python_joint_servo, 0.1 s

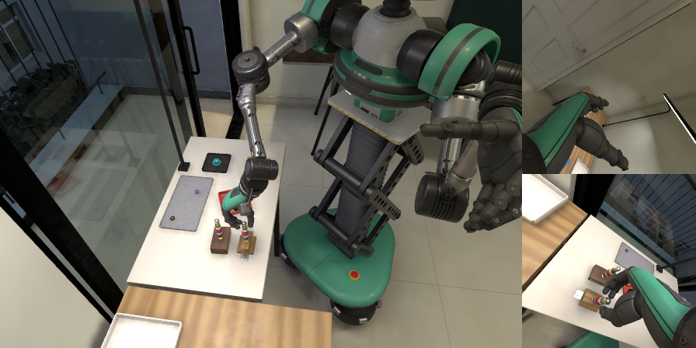R joints 77 7 -93 67 57 -90 117, 529 4 115, -14 19 -97, 58 -78 -23, 21, tips 15 29 125, 24 65 125, 6 64 126, -10 40 63, -21 39 57. L joints 44 23 24 129 15 -94 105, 477 416 612, 95 -30 6, -30 -90 31, 96, tips 15 12 123, 21 -106 124, 4 -106 125, -13 -107 122, -28 -104 102. Torso joints 349. Camera 821 504 912, -41 -56 -72, -78 62 -4
right.servo_j([1.340, 0.121, -1.623, 1.162, 0.988, -1.572, 2.037])
right.gripper.move(0.021)
right.move_thumb(0.015, 0.029, 0.125)
right.move_index(0.024, 0.065, 0.125)
right.move_middle(0.006, 0.064, 0.126)
right.move_ring(-0.010, 0.040, 0.063)
right.move_little(-0.021, 0.039, 0.057)
left.servo_j([0.766, 0.399, 0.419, 2.259, 0.256, -1.646, 1.837])
left.gripper.move(0.096)
left.move_thumb(0.015, 0.012, 0.123)
left.move_index(0.021, -0.106, 0.124)
left.move_middle(0.004, -0.106, 0.125)
left.move_ring(-0.013, -0.107, 0.122)
left.move_little(-0.028, -0.104, 0.102)
torso.move(0.349)

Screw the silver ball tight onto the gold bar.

right.servo_j([1.375, 0.224, -1.680, 1.304, 0.971, -1.384, 1.681])
right.move_ring(-0.010, 0.040, 0.065)
right.move_little(-0.021, 0.039, 0.059)
left.servo_j([0.764, 0.398, 0.420, 2.260, 0.255, -1.645, 1.836])
